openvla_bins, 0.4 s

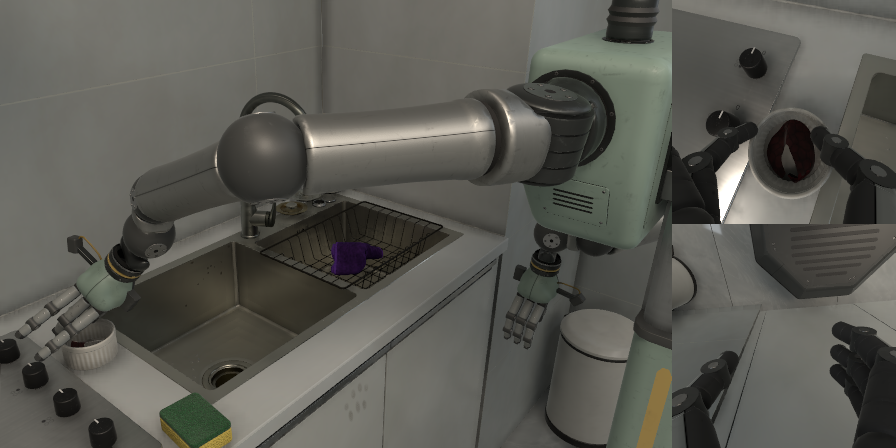R 424 224 1352, -7 88 47, -64 32 -69, 89, tips 0 -54 145, 23 53 147, 0 53 147, -23 53 147. L -430 166 1025, -63 65 41, 36 -23 91, 51, tips 0 35 145, 23 -102 129, 0 -33 147, -23 -103 129. Camera 826, 0 -91 -42

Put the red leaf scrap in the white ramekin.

128 128 128 128 128 128 181 128 128 128 128 128 128 128 128 128 128 128 128 135 103 115 128 128 128 104 128 127 128 128 128 128 128 128 128 128 128 128
